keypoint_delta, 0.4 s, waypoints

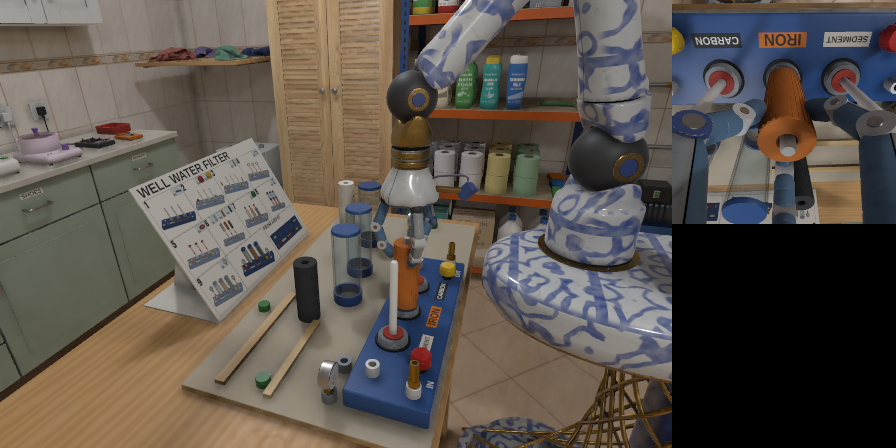R 107 340 633, 0 100 -3, -79 -2 -62, 36, tips 0 -24 146, 23 14 146, -23 14 146. Base. Camera 1308, -2 41 91, 100 4 0

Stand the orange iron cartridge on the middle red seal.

R500500500506501505493500494t500493500i504503500m495503500 B500500500
